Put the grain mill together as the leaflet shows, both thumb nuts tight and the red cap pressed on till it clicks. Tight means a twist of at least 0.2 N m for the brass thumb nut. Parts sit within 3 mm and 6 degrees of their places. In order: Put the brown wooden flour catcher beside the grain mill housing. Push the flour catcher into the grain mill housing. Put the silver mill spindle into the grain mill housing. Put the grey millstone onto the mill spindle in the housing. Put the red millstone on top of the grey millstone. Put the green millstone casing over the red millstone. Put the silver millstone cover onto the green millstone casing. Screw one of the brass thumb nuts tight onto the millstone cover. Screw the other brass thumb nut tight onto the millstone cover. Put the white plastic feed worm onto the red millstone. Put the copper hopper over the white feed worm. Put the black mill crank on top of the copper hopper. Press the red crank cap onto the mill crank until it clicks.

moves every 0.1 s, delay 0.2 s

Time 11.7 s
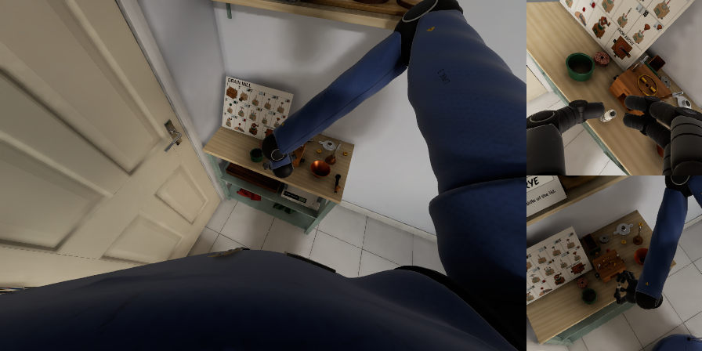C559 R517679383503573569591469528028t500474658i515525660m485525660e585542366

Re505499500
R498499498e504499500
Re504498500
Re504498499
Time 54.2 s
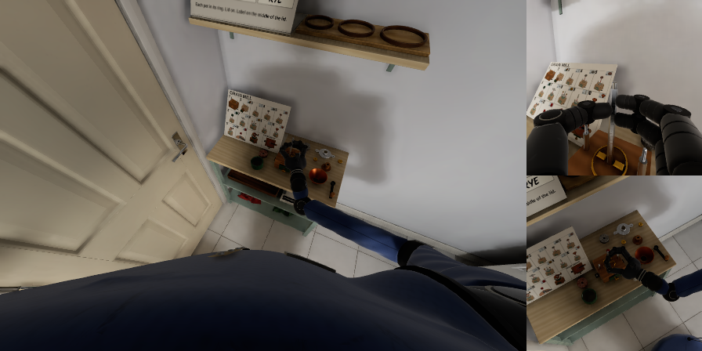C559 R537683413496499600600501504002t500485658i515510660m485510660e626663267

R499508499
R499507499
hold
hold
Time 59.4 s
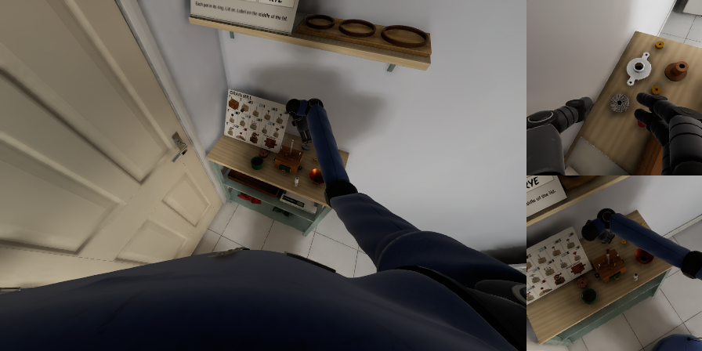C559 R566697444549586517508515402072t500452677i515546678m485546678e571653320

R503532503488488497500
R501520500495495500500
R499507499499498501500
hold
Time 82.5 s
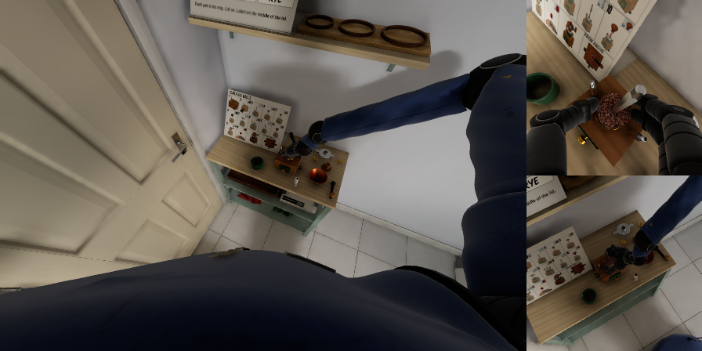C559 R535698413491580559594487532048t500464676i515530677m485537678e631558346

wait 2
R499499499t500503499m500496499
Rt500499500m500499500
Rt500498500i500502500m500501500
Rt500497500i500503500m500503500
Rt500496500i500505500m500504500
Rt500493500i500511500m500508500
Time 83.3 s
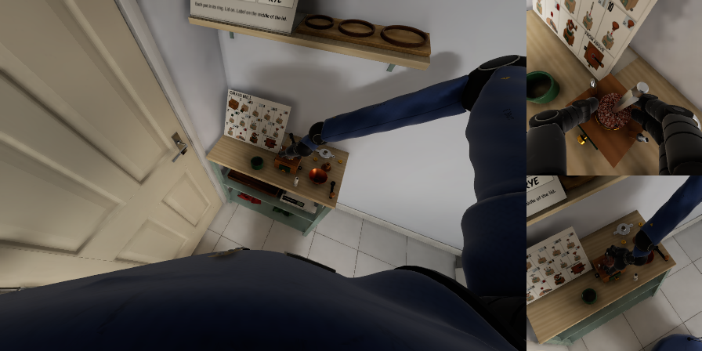C559 R536699413490580559594487533050t500462676i515531677m485539678e631559346

Rt500493500i500511501m500506500
Ri500509501m500503500
Rt500497500
hold
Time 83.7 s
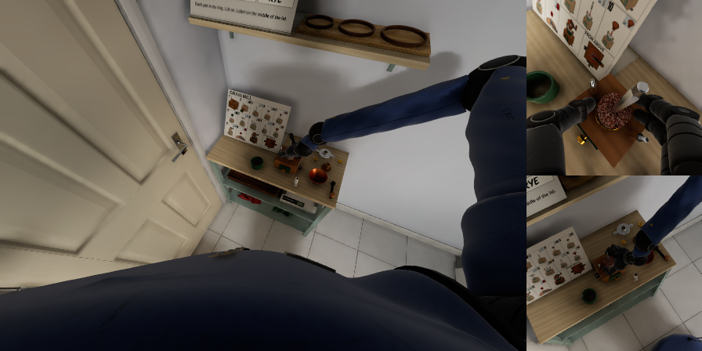C559 R535699413490580559594487533064t500456676i515540677m485545678e631559346

hold
Ri500501500
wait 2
R499489500
R499479499
R501473495
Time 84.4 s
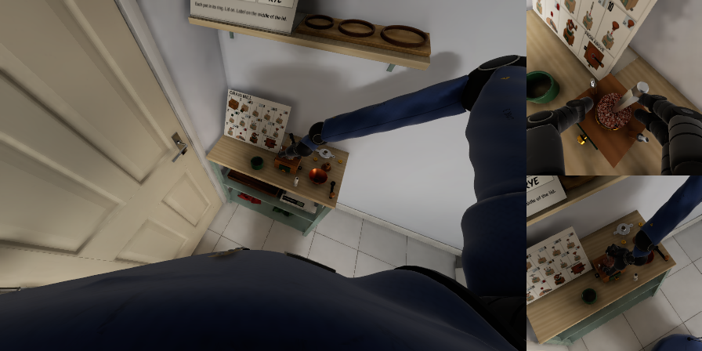C559 R536699413490580559594487533070t500453676i515545678m485546678e631559346

R504473488500501500500t500496500i500504500m500504500
R506467480500503500500t500489500i500511500m500511500
R504464472499505501500i500511500
R491470470500507502500e499486501
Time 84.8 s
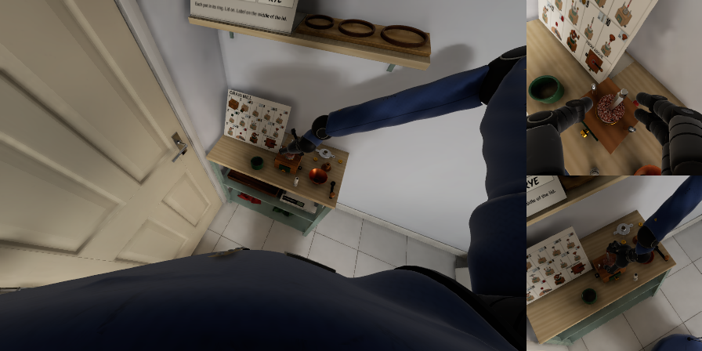C559 R537688410491580559594487532073t500451676i515547678m485547678e634553344

R476482473500509502500
R456500479500511502500
R443514487501511503500
R437526495501510503500
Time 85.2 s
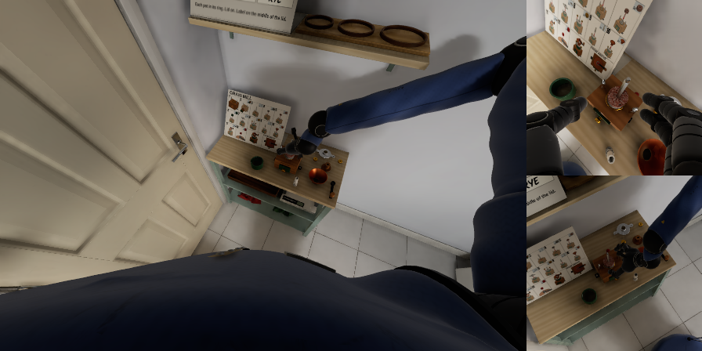C559 R532678399494580560597491522091t500443676i515556678m485556678e633547346

R440531502501509503500e434539528
R444535509501507503500
R449538515501505503500
R454539519501503503500
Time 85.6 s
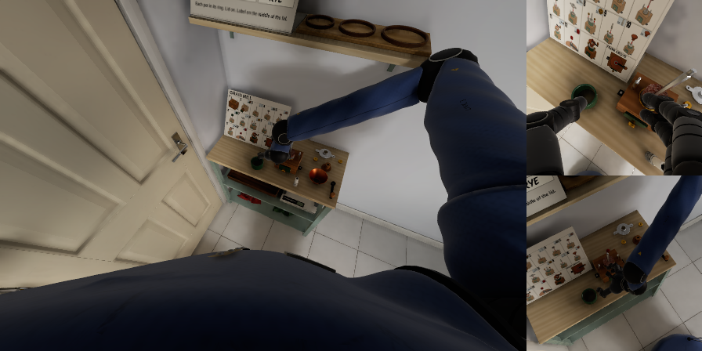C559 R508689398498579561600496508091t500442676i515557678m485556678e608561358

R460537521501502502500
R471528518501501502500
R481519512
R491509506
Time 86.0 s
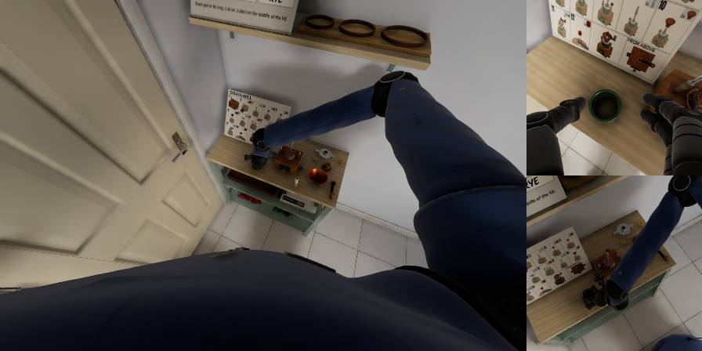C559 R491705406499579562600499503091t500442676i515556678m485556678e588576362

hold
hold
hold
hold
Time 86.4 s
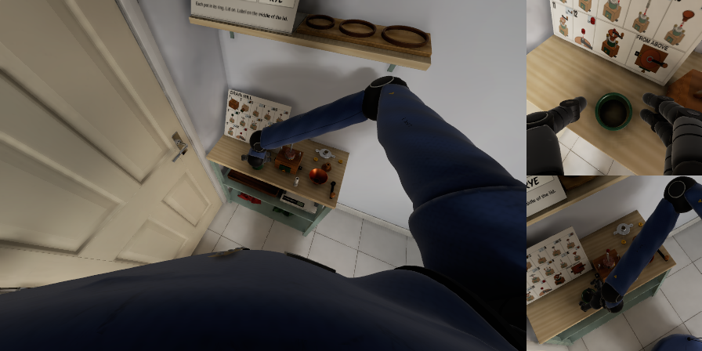C559 R488709409498578562600500503091t500442676i515557678m485556678e584579363

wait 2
R499500499
hold
R499499499
hold
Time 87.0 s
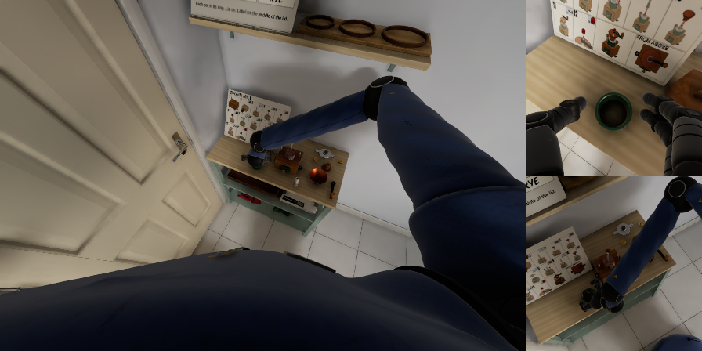C559 R488709409498578562600500504091t500442676i515557678m485556678e584579363

hold
R499510500
R500521500
R499526499
R499524499t500505500i500496500m500496500
R499522498t500512500i500488500m500488500
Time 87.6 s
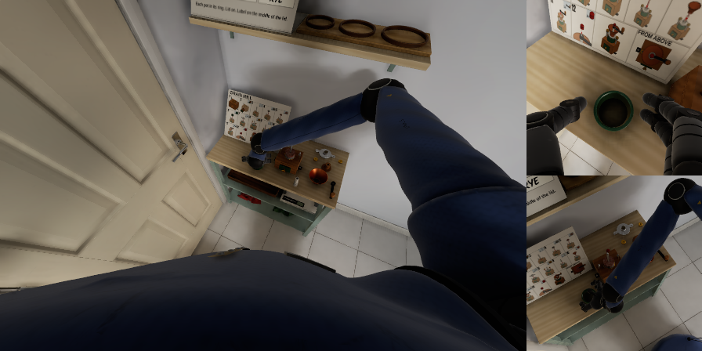C559 R488714409498578562600500504091t500442676i515557678m485556678e583582362

R499518499t500512500i500488500
R499510499t500511500i500488500m500488500
Rt500502500i500501500m500499500
Rt500508499i500496499m500495499
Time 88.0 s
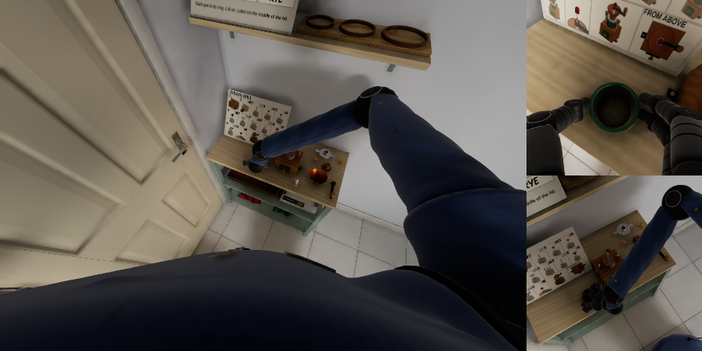C559 R488723409498578562600500504075t500451677i515548678m485549678e580587361

Rt500514498i500492499m500491499
R499501499t500514498i500491499m500490499
Rt500517498i500488499m500487499
Rm500486499
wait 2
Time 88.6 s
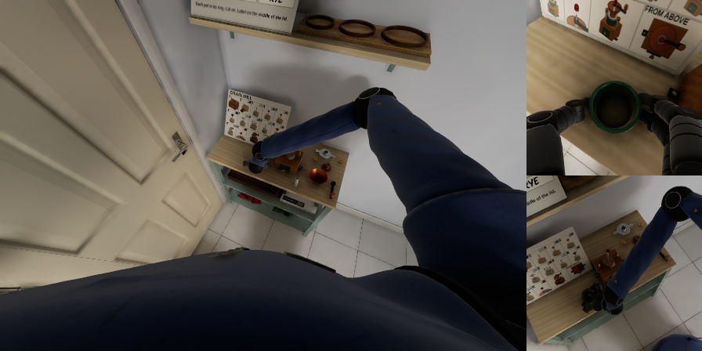C559 R488724410498578562600499504072t500453676i515547678m485548678e580587362

R499490499
R500477499
R501458500
R504445499
R509435499500499500500
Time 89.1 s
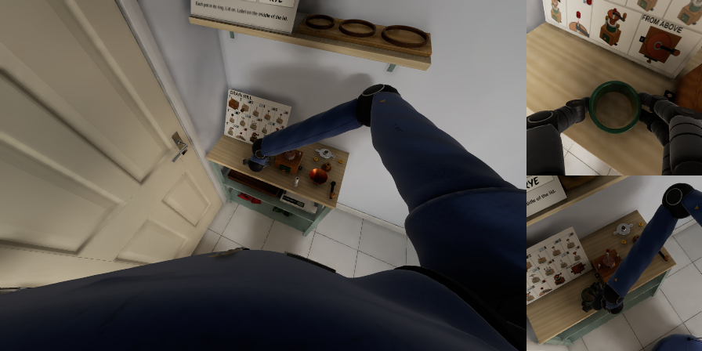C559 R488718409498578562600500504072t500453677i515547678m485548678e582585362

R517431500500498500500
R526433501500496499500
R534437502500495499500
R543442503499494499500
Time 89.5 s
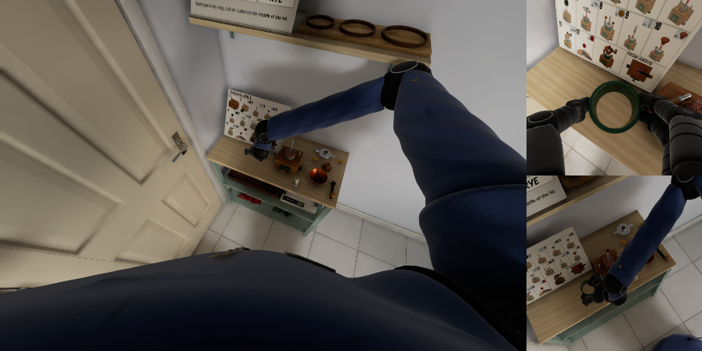C559 R494692409496578562600500506072t500453677i515547678m485548678e592570363

R550447503499493499500e564452476
R556454503500492499500e570458467
R559461502500492500500e574467457
R556473502500492500500e569480455
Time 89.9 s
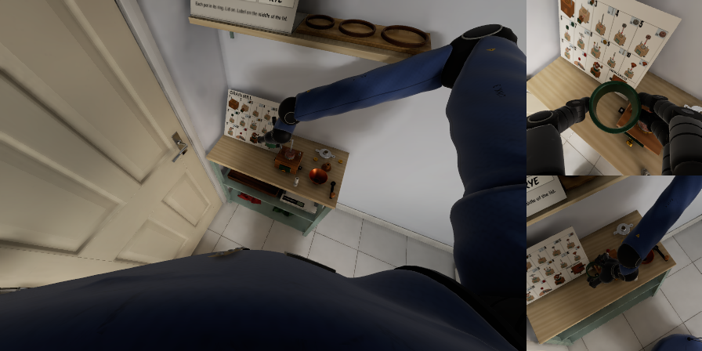C559 R512670410491578561599499516072t500453677i515547678m485548678e614549356

R548488501500493500500e557494459
R530508501500495500500e536509473
R515526500e517519488
R504537500501499500500
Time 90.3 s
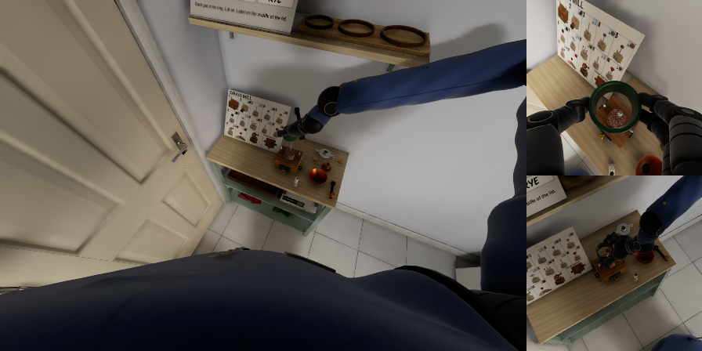C559 R534661412485578560597499526072t500453677i515547678m485548678e640539340

R500540500
R499541498
R500540497
R501535497e495524501
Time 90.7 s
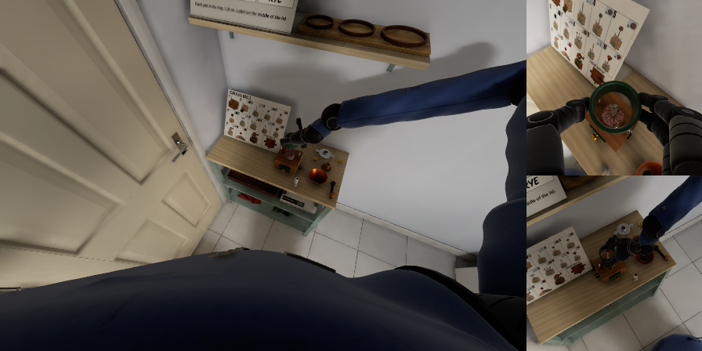C559 R536677412484578560596499527072t500453677i515547678m485548678e643549338

R500526498e495516502
R498513498500500500500e498511500
Re501507498
R499499499
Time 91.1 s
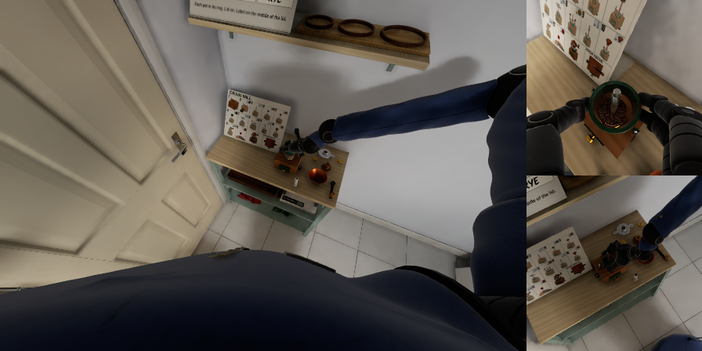C559 R536691412484578560596499527072t500453677i515547678m485548678e641559339

hold
hold
R498501499
R498504499
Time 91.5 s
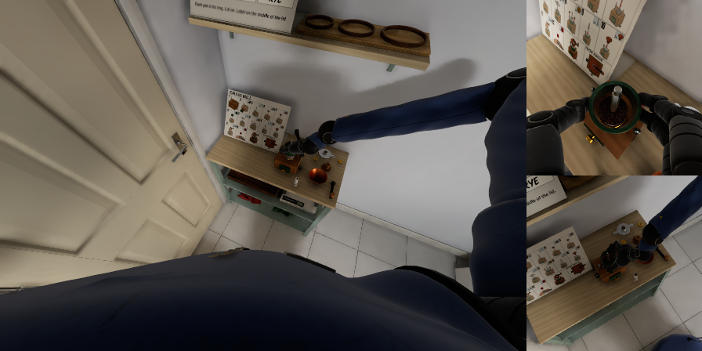C559 R536692412484578560596499527072t500453677i515547678m485548678e641560339

R498508498
R498511499
R499516499
R499520499
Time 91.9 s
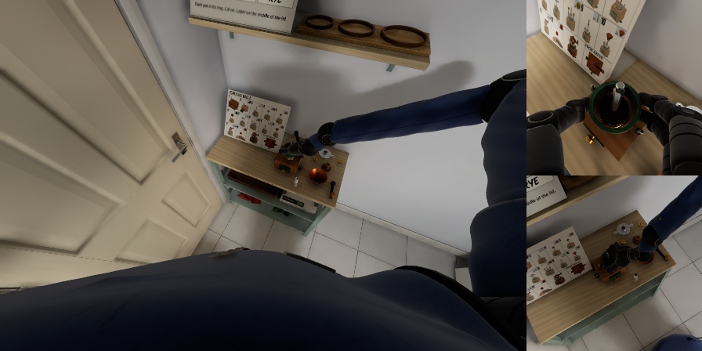C559 R536695411484578560596499527072t500453677i515547678m485548678e641562339

R499517499
R499510499
R499503499
hold
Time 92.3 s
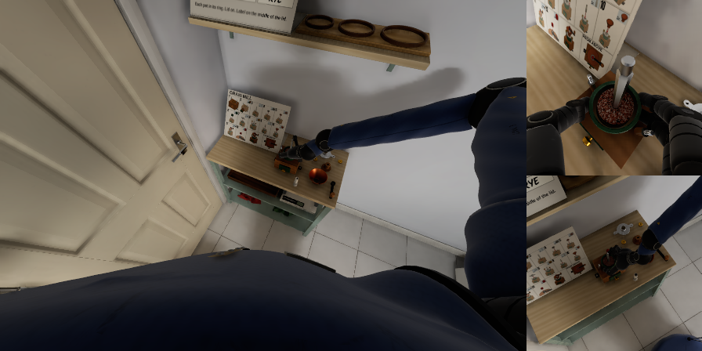C559 R536702412484578560596499527072t500453677i515547678m485548678e639567339

hold
R499500499t500515498
Rt500507501i500496501m500494501
Rt500488505i500510504m500509504
Rt500467504i500530503m500529503
Rt500459499i500535500m500535500
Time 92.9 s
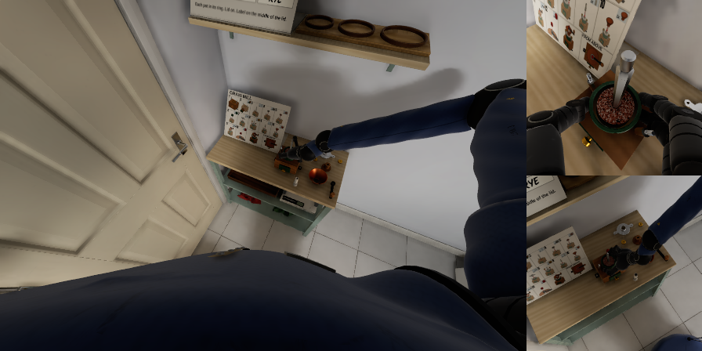C559 R536703412484578560596499527074t500452677i515548679m485549679e639568339

Rt500471496i500526497m500530498
Rt500486496i500515497m500515497
Rt500494498i500510498m500510498
Rt500496498m500508498
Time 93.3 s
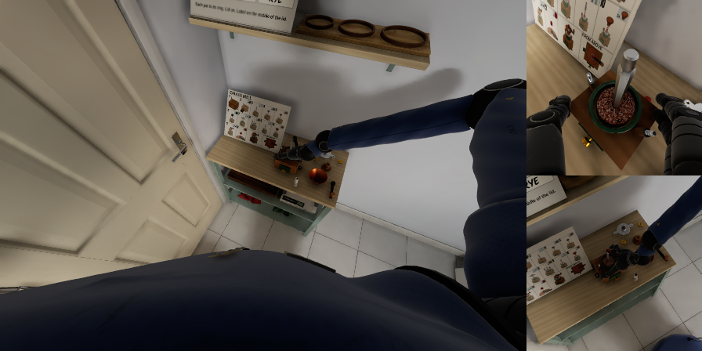C559 R536703412484578560596498527147t500412678i515582680m485582680e639568340

Rt500497499i500503499
R499495499
R499492499t500501500
R499488500t500501500
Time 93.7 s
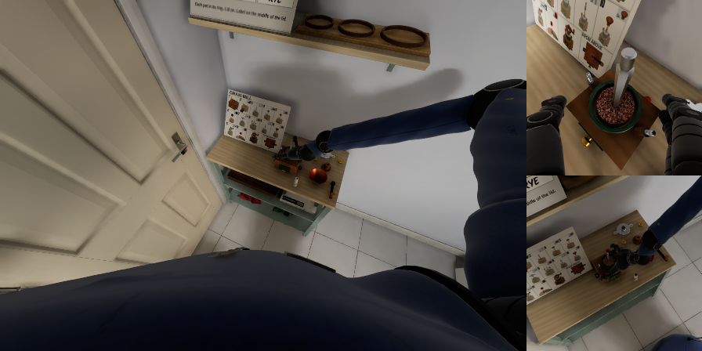C559 R536703411484578560596499527152t500407676i515590678m485590678e639568339

R499486500
R499483500e503488500
R499483499t500504500i500496500m500496500
R498484498t500512500i500488500m500488500
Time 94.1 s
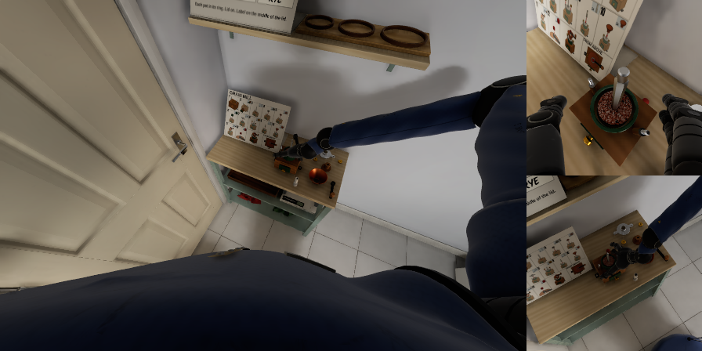C559 R536699412484578560596499527152t500408677i515590678m485591678e640566339

R498486496t500512500i500488500m500488500
R499486493t500510500i500489500m500489500
R499486490t500507500i500489500m500489500
R500485486499501501500t500506500i500489500m500489500
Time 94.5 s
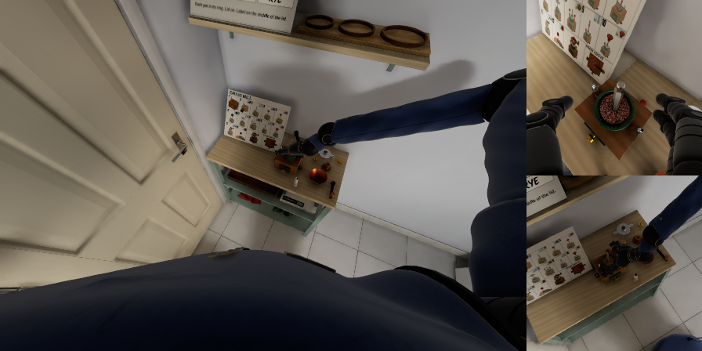C559 R536692411484578560596499527136t500420677i515578678m485578678e641561339

R502483483498502501500t500506500i500489500m500489500
R505482483497504502500t500506500i500489500m500489500
R506482484496505502500t500507500i500489500m500489500
R509485486495507503500t500508500i500489500m500489500
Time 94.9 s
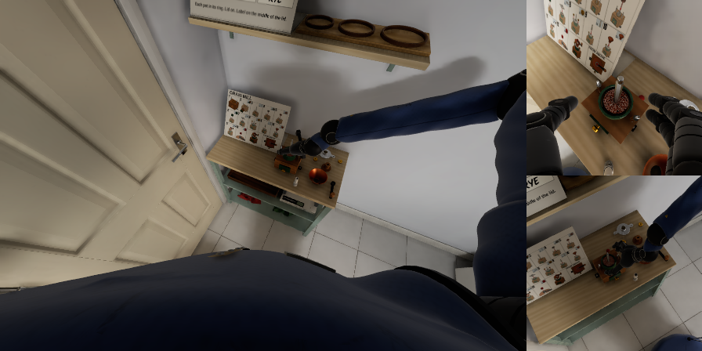C559 R537686405484579559597501525114t500428677i515565678m485565678e644558336

R513487488494509503500t500509500i500489500m500489500
R517490491493511504500t500509500i500489498m500488498
R519493494492512505500t500509500i500488493m500488493e510489492
R523497497490514505500t500509499i500488487m500488487e509492492
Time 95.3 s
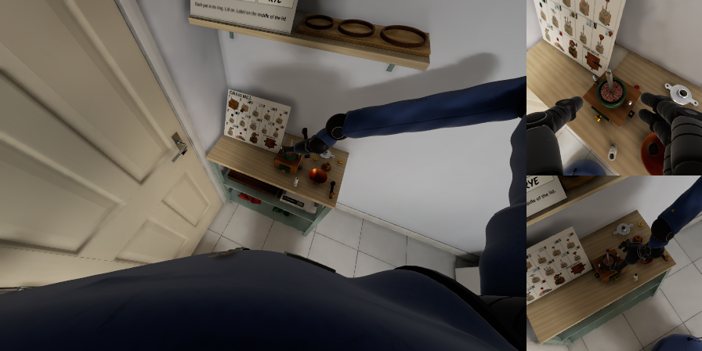C559 R542681399486582555599507514091t500438677i515552678m485552678e648554333

R524499499490515505500t500509499i500488484m500488484e508494492
R525502501490516505500t500510496i500491489m500491489
R526504504490517504500t500512489i500497494m500497494
R526506505490517504500t500512485i500498499m500498499
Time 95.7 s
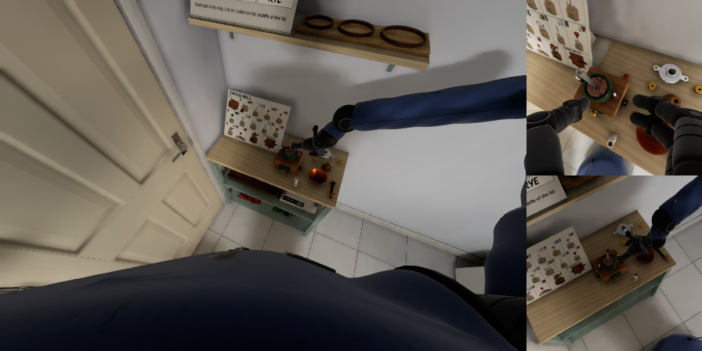C559 R552681398490588547598516492063t500449676i515535663m485535663e652551330

R525506506490517503500t500512486
R526508507490517503500t500507498i500497499m500497499
R526509509491517502500t500496505i500499500m500499500
R526510509492517502500t500498500
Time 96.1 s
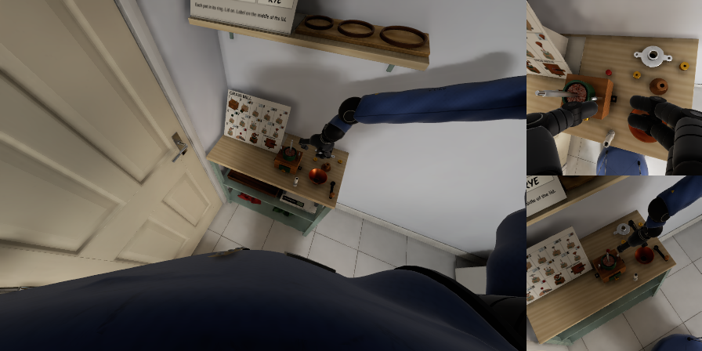C559 R564684401494593535592519466044t500465660i515532660m485532660e654551328

R525511509492517501500t500502495i500501500m500501500e496505504
R525512510492517501500t500501497i500499500m500499500e492504507
R524512512493516500500t500503498i500497499m500497499e491508508
R523513513493516500500t500499500i500499500m500499500e490510509
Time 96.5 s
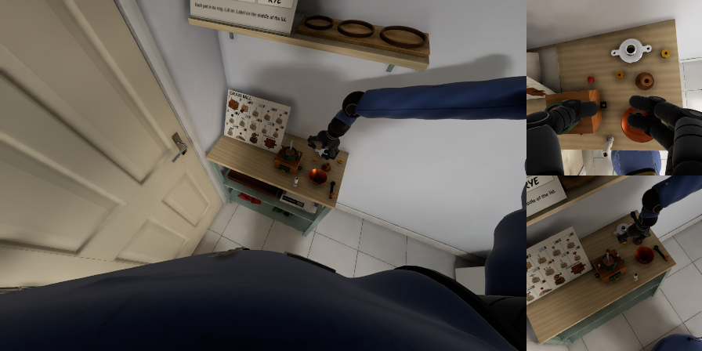C559 R575689404498597525580516442044t500465660i515531660m485531660e654553328

R522515513494515499500t500503497i500498499m500498499
R520515514495514499500t500501499i500502501m500502501
R519517514495513499500i500502500
R518517516495512499500
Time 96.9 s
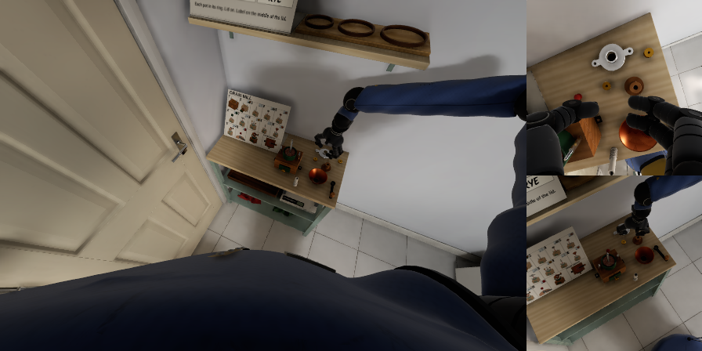C559 R585695410503599515564510424040t500466659i515529660m485529659e650555331

R516518517496511499500i500501500m500501500
R513519517497510498500
R512519517498508498500
R509520518498506498500
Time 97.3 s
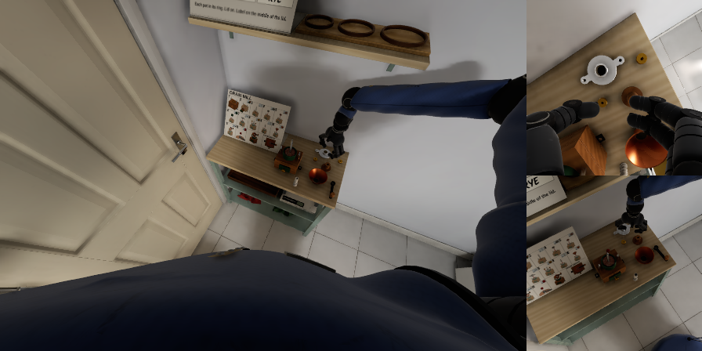C559 R593703416505600507550503414042t500466659i515531660m485531660e645561335

R508520517499505499500
R505517517500504499500
R504516514500503499500
R502512511
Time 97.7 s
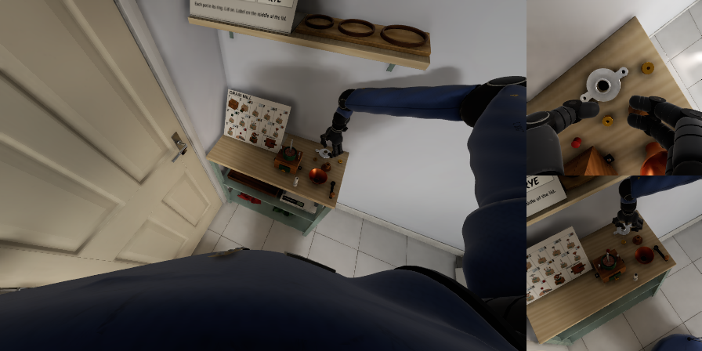C559 R597712424507600503542500409042t500466659i515531660m485531660e637567341

R500509508
R500506506
R500504505
R499502503
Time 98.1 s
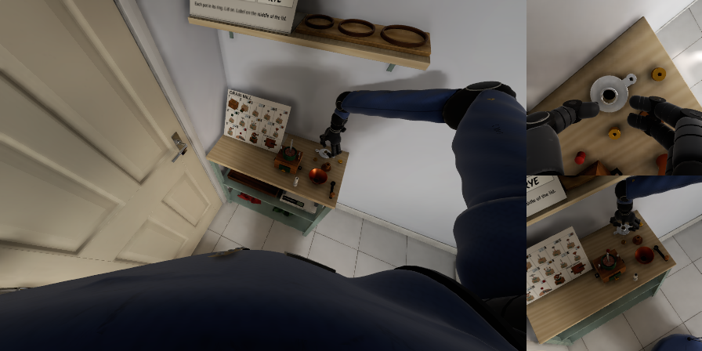C559 R598718429508600503541499409042t500466659i515531660m485531660e631572344

hold
hold
hold
hold
hold
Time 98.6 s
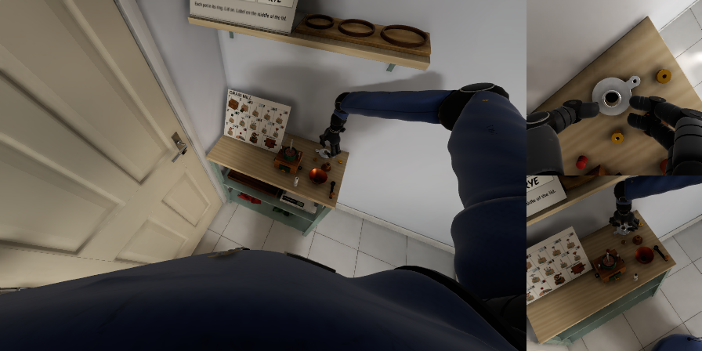C559 R598719430508600503541500409042t500466659i515531660m485531660e629573344

R499497499
hold
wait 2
R500499502500505500500
R500502505500508500500
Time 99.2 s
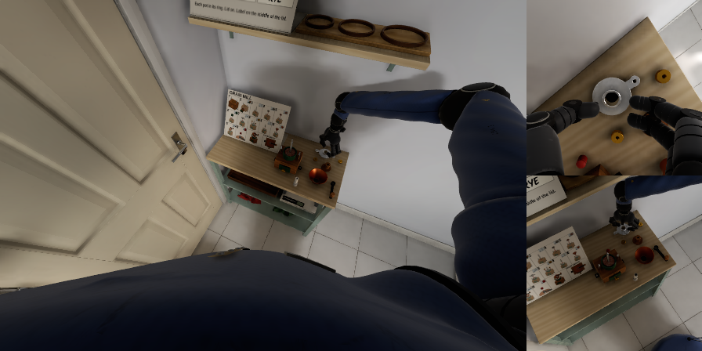C559 R599719430508600503541500409042t500466659i515531660m485531660e630573344

R500511504500507500500
R500520502500504500500t500505500i500496500m500496500
R500523500t500512500i500488500m500488500
R499518499t500503499i500499499m500498499
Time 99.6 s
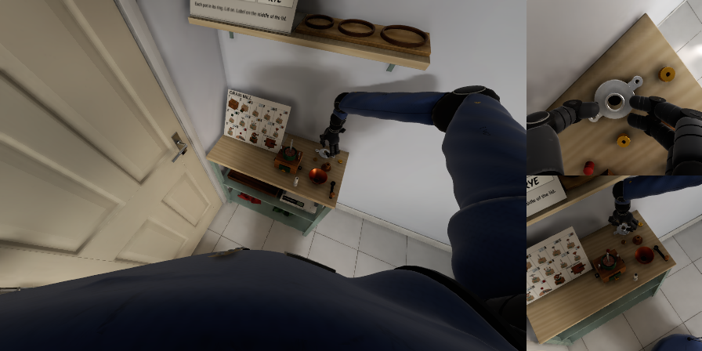C559 R599722432508600502533499405042t500467659i515531660m485531660e627576345

R499509498t500501500i500498500m500498500
Rt500497500i500499500m500499500
R499500499t500501499i500495499m500497500
Rt500505497i500493498m500494499
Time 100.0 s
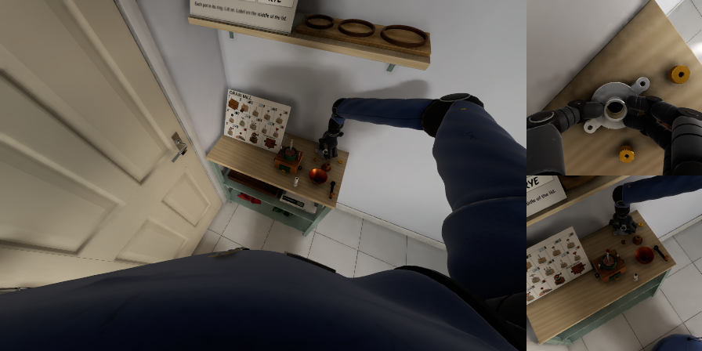C559 R599729432507600502532499405030t500473658i515526660m485524659e624581346

Rt500508497i500492498m500493499
Ri500494498
Ri500494498m500494499
Ri500493498m500493499
Rt500507497
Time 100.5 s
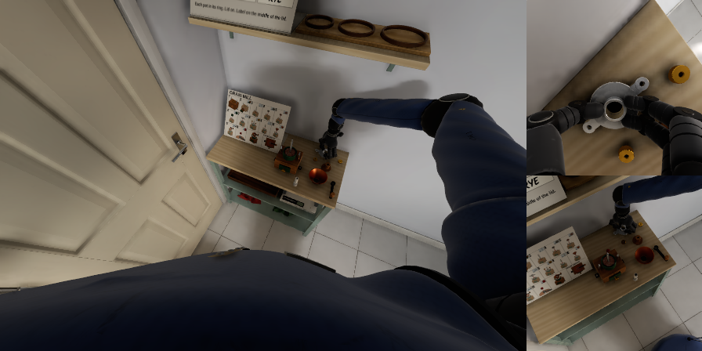C559 R599729432507600502532499405026t500474658i515522660m485522658e624581346

hold
R499498499
R499490499
R498481498501500499500
R494473494501497497500e504482503
R487468488501494494500
R477459483502491492500
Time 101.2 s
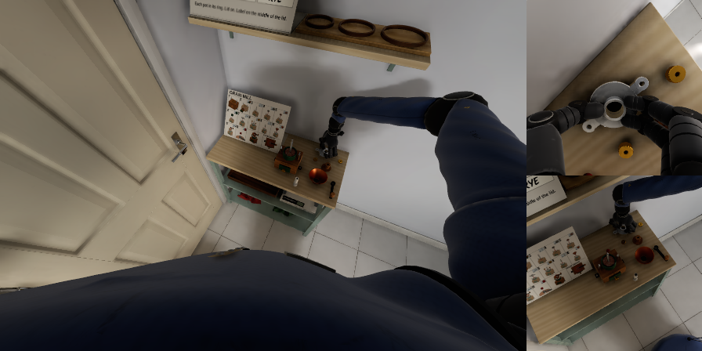C559 R599726432508600502532500405025t500474658i515522660m485521660e626579345

R470451479503490492500
R465446478505491493500
R463446479506493494500
R461447481508495496500e503469501
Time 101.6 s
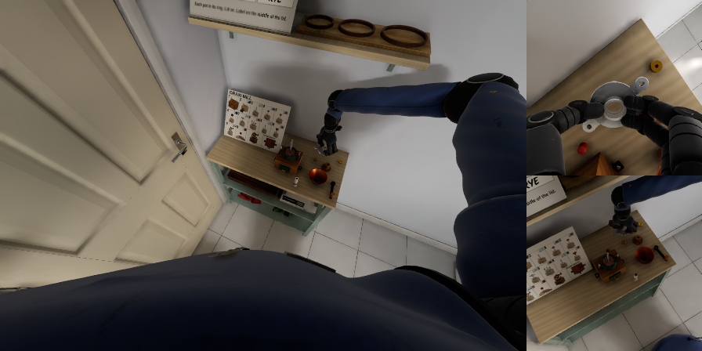C559 R591710426517598507543500410025t500474658i515522660m485521660e630566345

R459447483510497498500
R457448483511499501500
R454450484512501503500
R450455486511502506500t500507498i500493497m500493497
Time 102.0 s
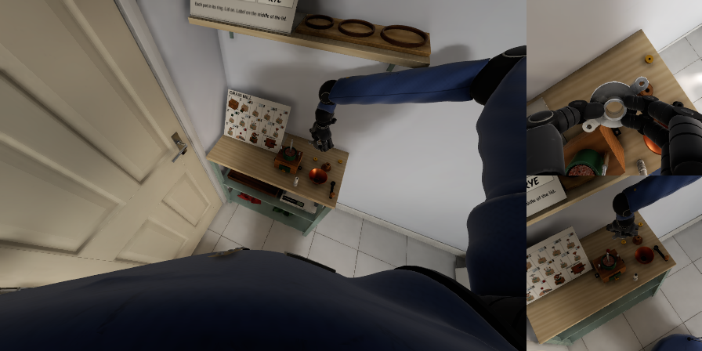C559 R576688418522595522550508414025t500474658i515522660m485521660e633552345

R446462488508503507500e490487507
R445477492501505509500e483495512
R447491497496505510500e481505513
R458504500492505510500e485512510
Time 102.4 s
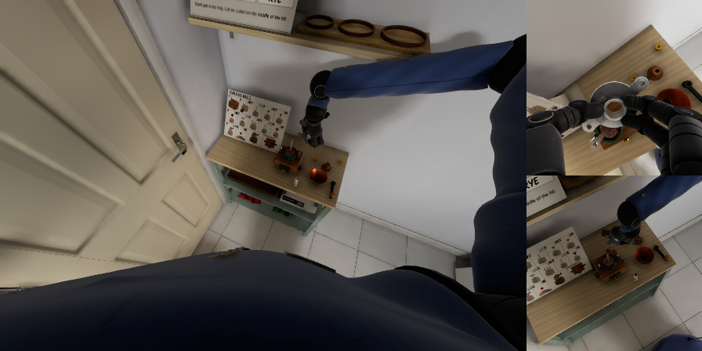C559 R555669413515592536547525415025t500474658i515522660m485521660e632544346

R471512501491504508500
R485512502492502505500
R495514499493500501500
R499515499494500500500
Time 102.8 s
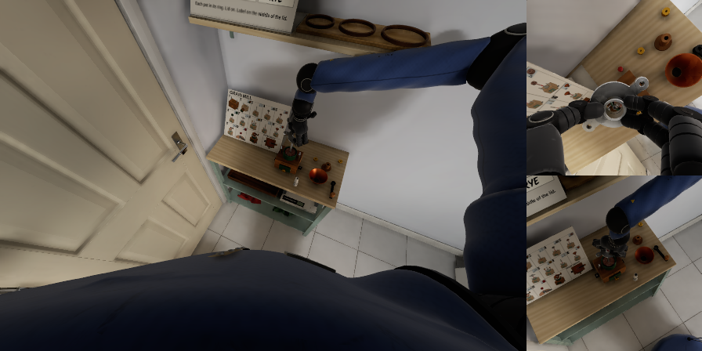C559 R538670413506596527537523410025t500474658i515522660m485521660e625547350

R498519499493500500500
R499527500491500499500
R499532501489500499500
R499530500490501499500m500493496
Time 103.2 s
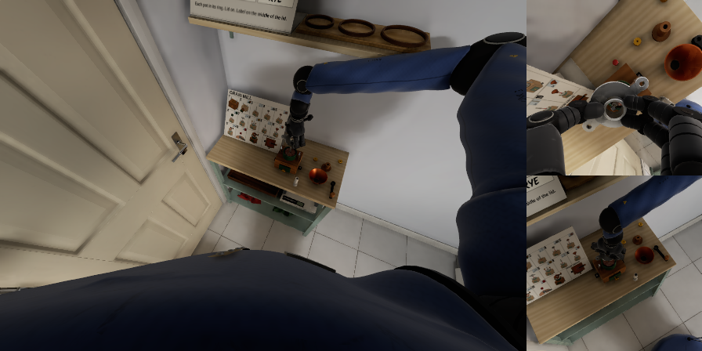C559 R536677413505598517536514408025t500474658i515522660m485521660e621552353

R499522500492501499500
R499511499496500499500
hold
hold
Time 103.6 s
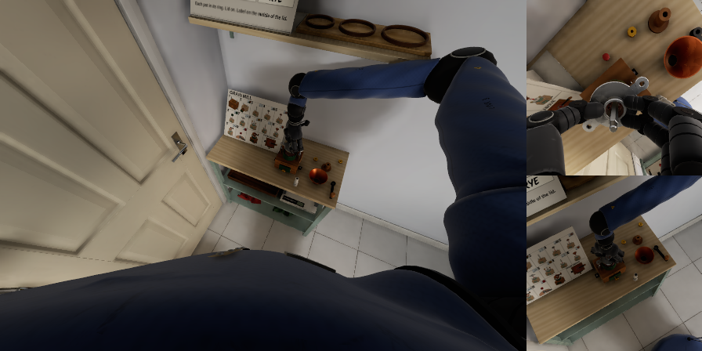C559 R537690412506600502536500407025t500474658i515522660m485521660e613560356

hold
R498501499498500501500
R497504499496499503500
R497509499
